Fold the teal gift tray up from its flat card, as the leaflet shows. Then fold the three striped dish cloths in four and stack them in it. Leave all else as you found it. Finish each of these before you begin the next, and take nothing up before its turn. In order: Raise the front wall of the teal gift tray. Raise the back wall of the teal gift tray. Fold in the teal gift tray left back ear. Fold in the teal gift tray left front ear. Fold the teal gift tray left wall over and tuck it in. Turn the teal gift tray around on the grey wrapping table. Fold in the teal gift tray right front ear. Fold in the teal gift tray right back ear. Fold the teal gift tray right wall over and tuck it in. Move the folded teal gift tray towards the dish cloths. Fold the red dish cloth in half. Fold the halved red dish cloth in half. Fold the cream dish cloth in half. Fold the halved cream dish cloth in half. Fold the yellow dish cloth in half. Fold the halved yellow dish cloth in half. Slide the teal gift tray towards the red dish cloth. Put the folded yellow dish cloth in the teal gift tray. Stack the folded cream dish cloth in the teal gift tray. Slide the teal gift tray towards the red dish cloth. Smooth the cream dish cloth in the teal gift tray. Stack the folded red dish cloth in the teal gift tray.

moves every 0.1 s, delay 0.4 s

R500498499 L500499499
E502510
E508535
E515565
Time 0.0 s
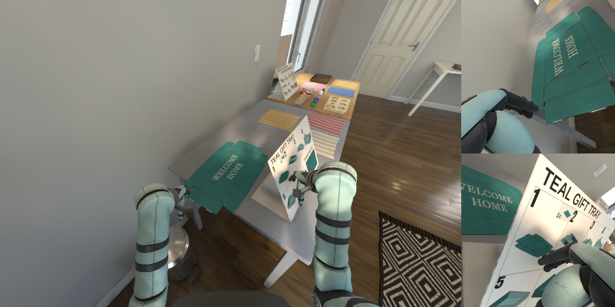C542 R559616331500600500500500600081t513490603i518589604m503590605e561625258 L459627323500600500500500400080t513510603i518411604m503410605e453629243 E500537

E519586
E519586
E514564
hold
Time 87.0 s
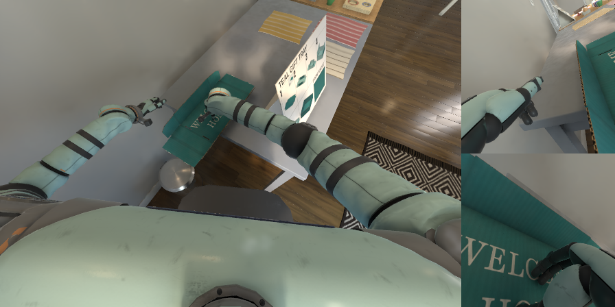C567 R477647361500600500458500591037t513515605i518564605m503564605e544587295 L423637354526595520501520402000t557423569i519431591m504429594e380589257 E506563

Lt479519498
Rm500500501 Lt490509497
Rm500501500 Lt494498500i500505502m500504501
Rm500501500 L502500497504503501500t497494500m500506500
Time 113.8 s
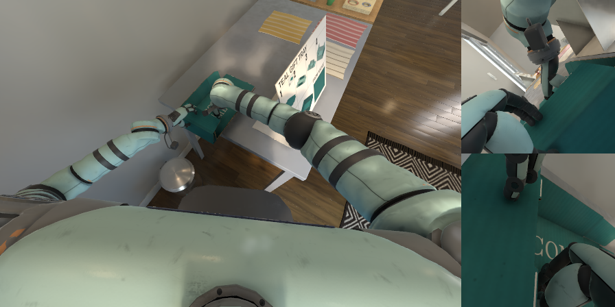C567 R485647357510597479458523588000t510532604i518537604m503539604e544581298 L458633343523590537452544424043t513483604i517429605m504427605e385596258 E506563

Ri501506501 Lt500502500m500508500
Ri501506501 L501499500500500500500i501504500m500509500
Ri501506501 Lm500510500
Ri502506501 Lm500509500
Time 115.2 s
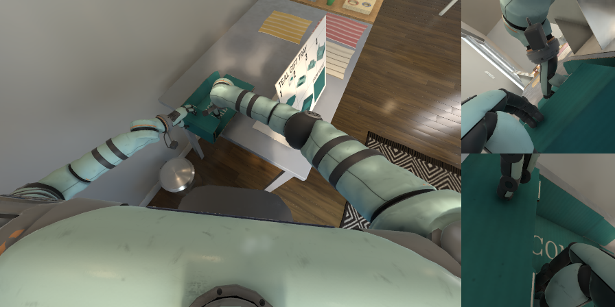C567 R485647357510597479458523588000t510532604i519537604m503540604e544581298 L458633343522591535451541423048t513491604i518431605m503430605e385595259 E506563

Ri501505501 Lt502478496i499519498m500512499
Lt500507500i500504500m500506500
Ri502506501 Lt499514501m501505500
Ri502506501 Lt499516501m501506500
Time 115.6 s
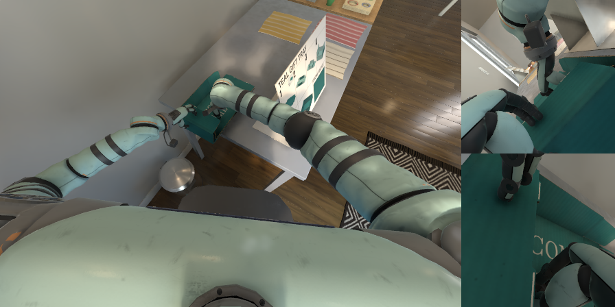C567 R485647357510597479458523588000t510532603i518538604m503540604e544581299 L458633343519594530449535421042t513482604i518429605m503426605e384593263 E506563

Ri502506501 L500509500t500507501i500504501m501508501
Ri502506501 Lt500499501i500503501m500504501
Ri501506501 L500510499498500501500t500496500i500506500m500506500
Ri501506501 L500511498i500505500m500505500
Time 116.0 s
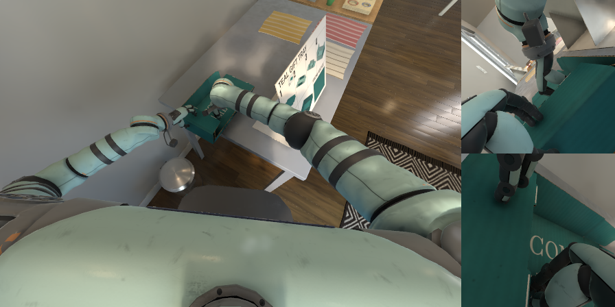C567 R485647357510597479458523588000t510532603i518538604m503540604e544581299 L458634343519594529449535421045t513486604i518429605m503427605e384592263 E506563

Ri501505501 L499512498499500501500i500504500m500505500
Ri502505501 L499513498t500498500i500506500m500506500
L499513497499499501500t500496500i500512500m500512500
L498511497499499501500i500502500m500512500
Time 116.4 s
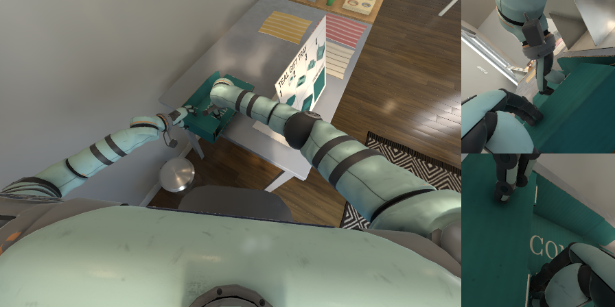C567 R485647357510597479458523588000t510532603i518538604m503540604e544581299 L458634343520593530450536422048t513487605i518428605m503426605e384593262 E506563

L498510497499500501500t500501500i500501500m501506501
Ri501506501 L497509496499500500500t500493499i500508500m501505500
Ri501506501 Lt501481496i500517500m501510500
Ri501506501 L499507498498500501500t503470490i499526498m500517499
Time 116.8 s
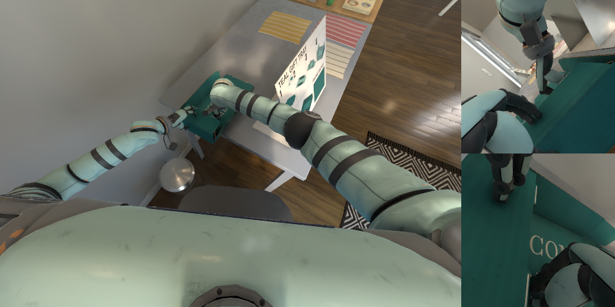C567 R484647357510597479458523588000t510532603i519537604m503540604e544581299 L457635342521592534451540423047t513484604i518425605m503422605e384595258 E506563

Lt503475490i499528497m500518499
Ri502506501 Lt502485493i499528496m500518498
Ri502506501 Lt501493497i500523497m500514499
R502507498i502506501 Lt500500501i500517498m500509499
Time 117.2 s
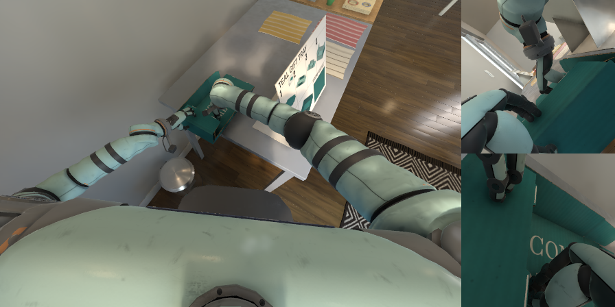C567 R484647357510597479458523588000t510532603i518537604m503539604e544581298 L457635341523591536451542424033t514468601i518424605m503421605e384595256 E506563

Ri501506501 L500509500t499505502i500513499m500506500
Ri501506501 L500499501500500500500t499506503i500512499m500507500
Ri501506501 Lt499510504i500509500m500505501
Ri502506501 Lt499507503m500503501
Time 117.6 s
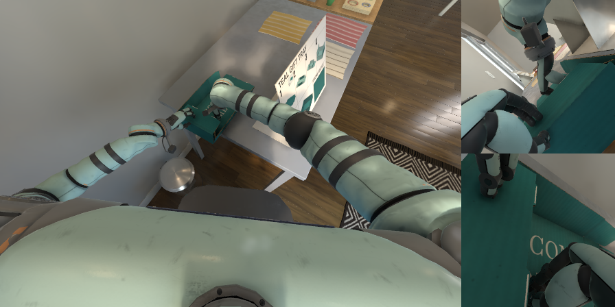C567 R485647357510597479458523588000t510532603i518537604m503540604e544581299 L456635341523590536451543424021t514462599i517429605m503427604e384595256 E506563

Ri502506501 Lt500506501i500506500m500502500
Ri502506501 Lt500503500i500507499m500503500
Ri502506501 L501499500500500500500t500500499i500508499
Ri502506501 Lt500498499m500504500
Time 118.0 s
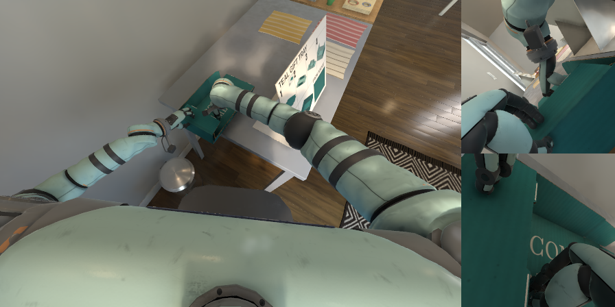C567 R485647357510597479458523588000t510532603i518537604m503539604e545581298 L457634341524590537452544424025t513470603i518434605m503432605e384595255 E506563

Ri502507501 Lt500497499i500507499
Ri502507502m500501501 Lt500497499i500507499
Ri502507502 Lt500497499i500507499
Rt500503499i502507502 Lt500501501i500505500
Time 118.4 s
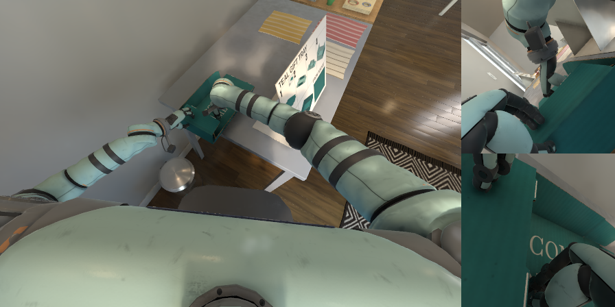C567 R485647357510597479458523588000t510532603i518536603m503539603e545581298 L457633341524590537452544425025t513473603i518436605m503434605e384595255 E506563

Ri502507502 Lt500510502i500499500m500498500
Ri502507502 Lt499518502i500494500m500496500
Ri502507502 Lt499518501i500493500m500495500
Ri502507502 Li500493501
Ri502507502 Lt500506500m500496501
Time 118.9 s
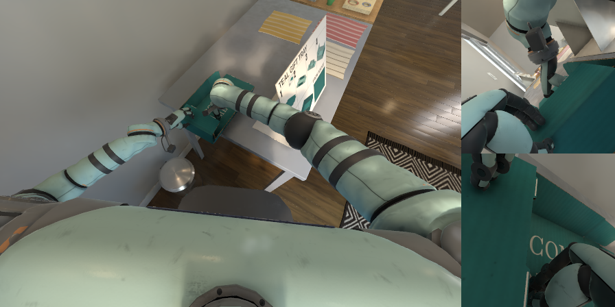C567 R485647357510597479458523588000t510532604i518537603m503539604e545581298 L457633341524590537452544424024t513473603i518437605m503435605e384595255 E506563

Ri502507502 Li500499500
Ri502507502 Lm500496501
Ri502507502
Ri502507502 Lm500497501
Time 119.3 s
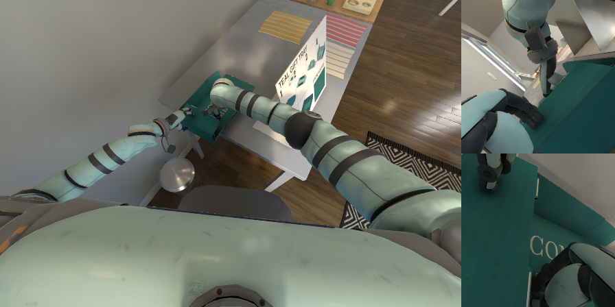C567 R485647357510597479458523588000t510532604i518537603m503539604e545581298 L457633340524590537452544424046t512489604i518430606m503432604e384595255 E506563

Ri502507502
Ri502507502
Ri502507502
Ri502507502
Ri502507502 Lm501499501
Ri502507502 L500506499498500501500
Ri502507502 L499512497496500502500
Ri502507501 L499514496496500502500m500500502
Ri502506501 L499514496i500503500m500503502
R501507498t500504499i501506501 L499513497i500506500m500507502
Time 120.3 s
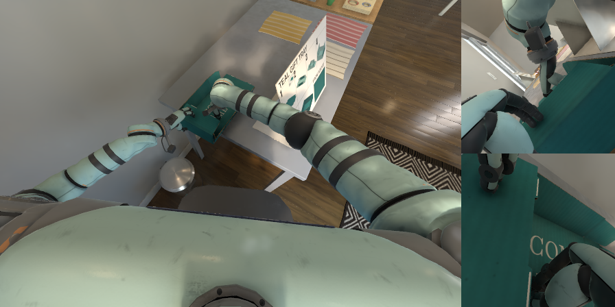C567 R485647357510597479458523588000t510532604i518537603m503539604e545581298 L457633340523590537451544424049t512491604i518430605m504429605e384595255 E506563

Ri501506501 L499512498i500508500m501511502
Ri501506501 L499512498496500502500i500510500m501514501
Ri501506501 L499512497i500511500m501517501
Ri502506501 L498512496i500513500m501520500
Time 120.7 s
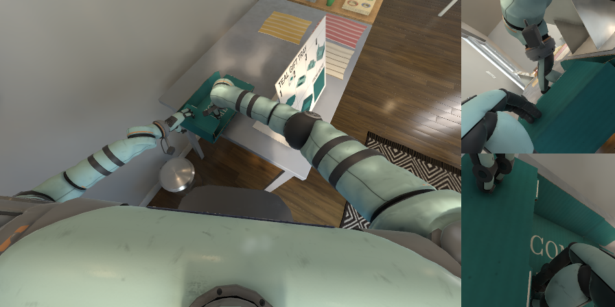C567 R485647357510597479458523588000t510532603i519537604m503540604e544581299 L455635339523590537451543424056t512491604i518424605m503420605e384595255 E506563

Ri502506501 L498511496i500514500m501522499
Ri502506501 Li500514500m501523498
L499508498i500513500m501522497
Li500510500m501517497
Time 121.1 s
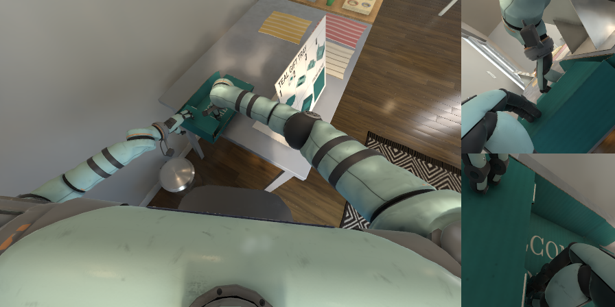C567 R484647357510597479458523588000t510532604i518537604m503539604e544581299 L455636338523590536452543424056t512491604i518425605m503419606e383595252 E506563

Ri502507502m500502501
Rt502512496i501502500m500499500
Rt504525489i499494495m501496498 Li500506499m500512496
Rt506533482i498487491m501492496 Lm500511496
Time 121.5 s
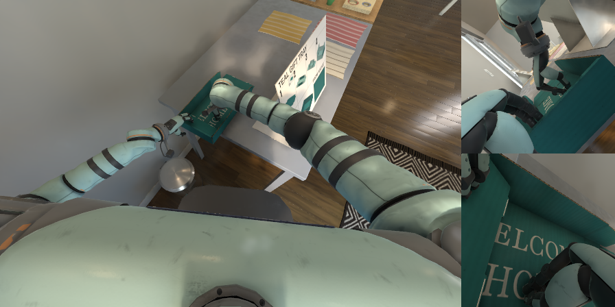C567 R484648356510597479458523588000t510532604i518536603m503538603e544581298 L454637337522591535451541423047t512491604i518432605m504431606e383595252 E506563

Ri499486491 Lt500499500i500506499m500512496
Rt507531483 L500502498497500502500t500495500i500502500m499504499
Rt507531483 L500501500494500504500t500494500i499500500m499501499
L501501501493500504500m500501500
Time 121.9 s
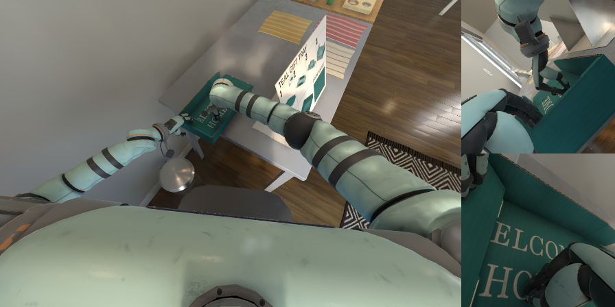C567 R484648356510597479458523588000t509534603i516536603m504539603e544581298 L454637337522591534451541423045t513491604i518433605m504433606e383594252 E506563

Rm501492496 L501501502493500505500t500496500m500501500
L502501503492500505500t500496500i500501500m500500501
Rt507529484i499485492 L502501503492500505500
Ri499485491 L502500503493500504500t500496500i500504500m500502500
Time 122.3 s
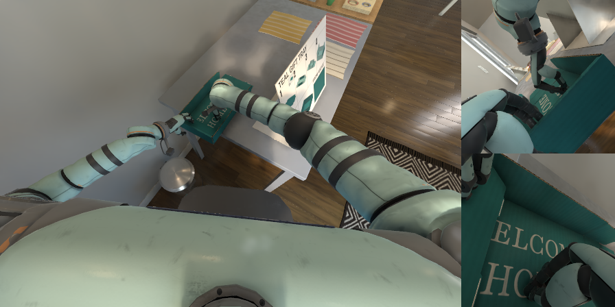C567 R484648356510597479458523588000t510537603i517536603m503539603e544581299 L454637337519594529449535421042t513486604i518432605m503432605e382593255 E506563

L502500503493500504500t500496499i500505500m500504499
Rt506527485i498486492m500492496 L502502503494500504500
Rt506529483i498485491m500492495 L502503502495500503500
L501504502496500502500m500501500
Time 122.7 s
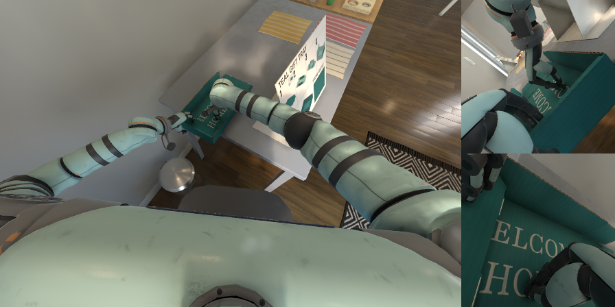C567 R485648356510597479458524588000t511538603i517536603m505539604e544581299 L455637338512598519447522418038t513482604i518432605m503431606e382589264 E506563

Rt504511496i499497499m501498499 L501505502497500502500
L502506502496500502500
Rt505516493i499493496m501497498 L502505502496500502500
Rt506523489i499488494m501494497 L502505502497500502500
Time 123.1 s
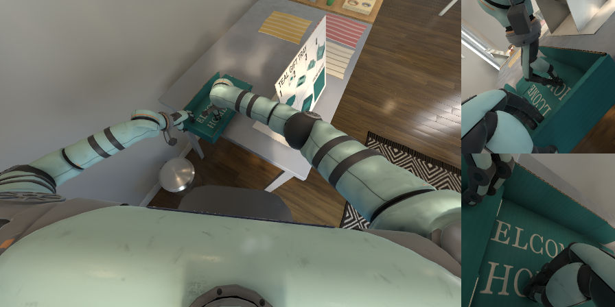C567 R485647356510597479458524588000t510539603i517535603m503539604e544581299 L455637339508599512447514417032t513479603i518434605m503433605e383588269 E506563

Rt506524487i499488493 L502505502497500502500
Rt505517493i499494497m501496498 L502504502497500502500
Rt504516493i499495497 L502504501497500502500
Rt504517493i499494497m500495498 L501504501497500501500
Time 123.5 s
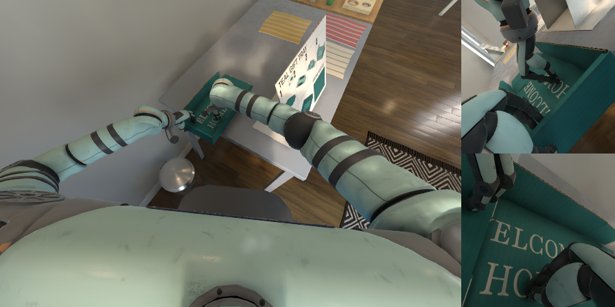C567 R484647356510597479458524588000t510538603i517535603m503540604e544581299 L456639339505600508446509416032t513479603i518434605m503433605e384588271 E506563

Ri498495497
Rt504516493i498496498m500496498
Rt505522489i499490495m501494497
Rt506525486i499488493m501493496
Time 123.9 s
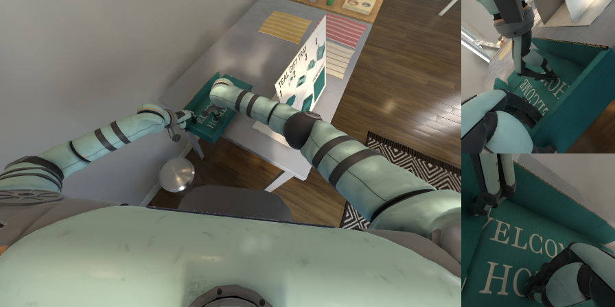C567 R485647356510597479458524588000t511538603i519535603m504540604e544581299 L456640340503600504446505416032t513479603i518434605m503433605e385588274 E506563

Rt504512495i499496498m501497499
R502506500t505517492i499493496m501495498
Rt506522488i499490494m502494497
Rt506526486i499487493m501492496
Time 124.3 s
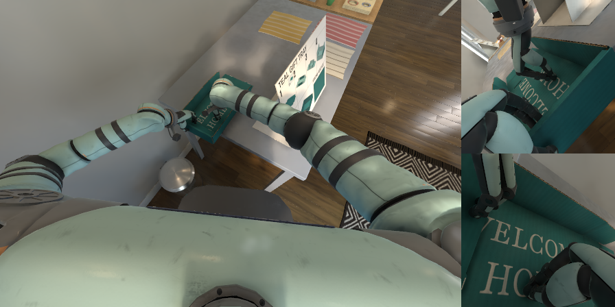C567 R485647356510597479458524588000t510539603i517536603m503540604e544581299 L456640340503600504446504416032t513479603i518434605m503433605e385588274 E506563

Rt506528483i498487492m500491495
Rt506528483i498486491
Rt504511496i500497499m500497499
Rt506526485i498487492m500492495
Rt504512495i499496498m500497499
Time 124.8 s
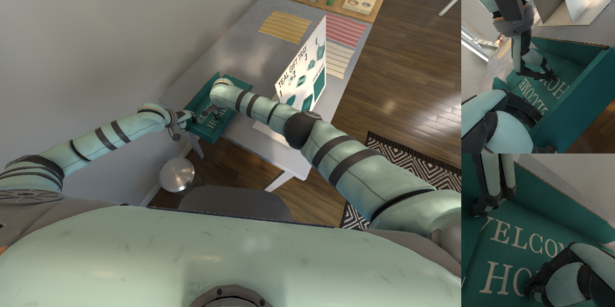C567 R485647356510597479458524588000t511539603i517535603m504540604e544581299 L456640340503600504446504416032t513479603i518434605m503433605e385588274 E506563

R501506499t503509496i499498499m500498499
hold
Rt505523487i498488493m500493496
Rt506525486i498487492
Rt504514495i499496498m501497499
Rt507526485i498488493m502493496
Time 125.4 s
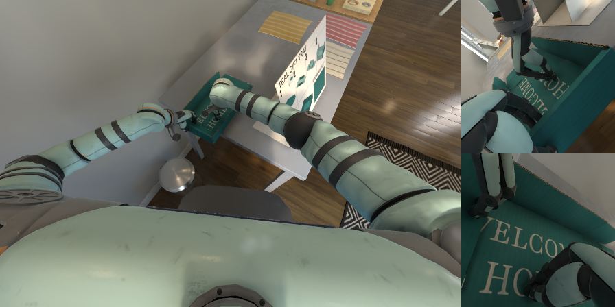C567 R485647356510597479458524588000t511539603i517536603m504540604e544581299 L456640340503600504446504416032t513479603i518434605m503433605e385588274 E506563

hold
Rt506521489i499490494m501494497
Rt504510496i500498499m500497499
Rt504511496
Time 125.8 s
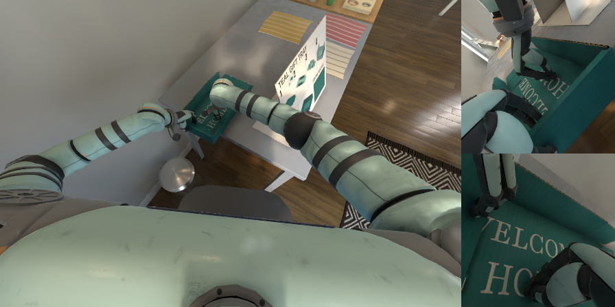C567 R485647356510597479458524588000t510540603i517535603m503540604e544581299 L456640340503600504446504416032t513479603i518434605m503433605e385588274 E506563

Rt505523487i498489494m500493496
Rt503508497i499499499m500498499
Rt503504499i499501501m501500500
Rt503502499i500503501
Rt506523487i498488493m501493496
Rt506526485i498486492m501492496
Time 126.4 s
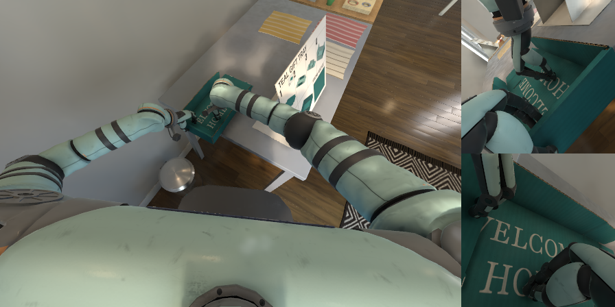C567 R485647356510597479458524588000t510540603i517535603m502539604e544581299 L456640340503600504446504416032t513479603i518434605m503433605e385588274 E506563

Rt506528483i498485491m501491495
Rt506525486i498488493m502493496
Rt506523487i499490494
Rt506525486i498489493
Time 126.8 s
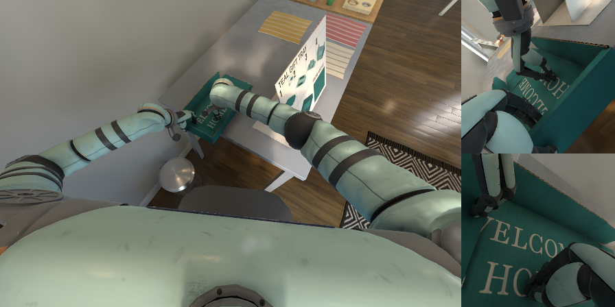C567 R485647356510597479458524588000t510539603i517536603m503540604e544581298 L456640340503600504446504416032t513479603i518434605m503433605e385588274 E506563

Ri498488493
Rt506526485 L500501500500500501500
Rt506525486 L500502501499500501500
Rt503508497i500499500m500498499 L501503501498500501500
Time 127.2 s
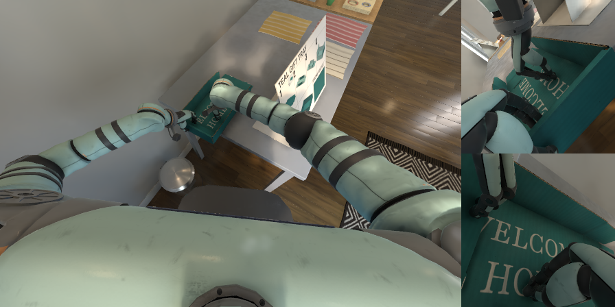C567 R485647356510597479458524588000t510540603i517534602m504540604e544581299 L456640340503600504446504416032t513479603i518434605m503433605e385588274 E506563

L501503501498500501500
Rt503507497 L500503501498500501500
Ri499498499 L500503501498500501500
Rt503508497
Rt504512495i499495498m501497499 L501501500499500501500t500498500i500505500m500503500
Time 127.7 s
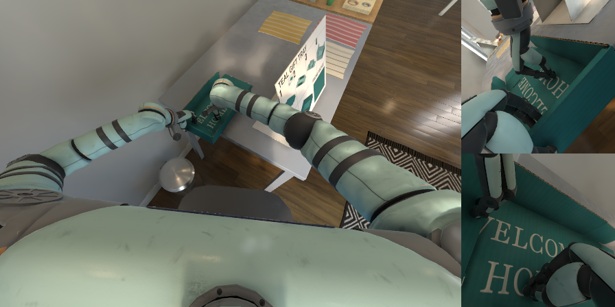C567 R485647356510597479458524588000t511540603i517535603m503540604e544581299 L456641340501600503446503416032t513479603i518434605m503433605e386588275 E506563

Rt504513494
Rt504512495 Lt500498500m500503500
Rt503513495 L500501500
hold
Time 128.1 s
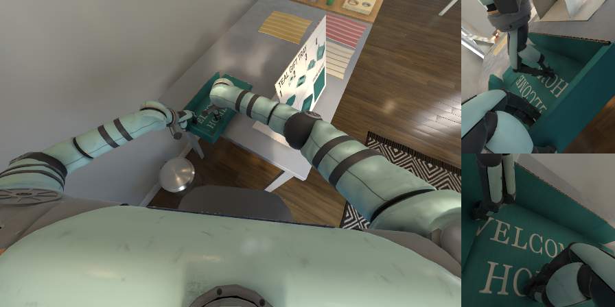C567 R485647356510597479458524588000t511540603i518536603m503540604e544581299 L456642341500600500446500416032t513479603i518434605m503433605e386588276 E506563

Rt503511495i498497498
Rt502506498i498500500m500499500
Rt502505498
Rt505521489i498489494m500494496
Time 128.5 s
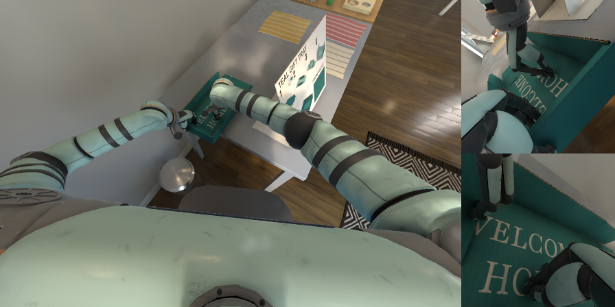C567 R485647356510597479458524588000t511540603i519536603m504540604e544581298 L456642341499600500446499416029t513478603i518436605m504436605e386588276 E506563

Rt504514494i499493497m500496498
Rt504511496i499495498m501497499
Rt504508497i500498499m501499500
Rt504512495i500494497m501497499 Lt500497500i500504500m500502500
hold
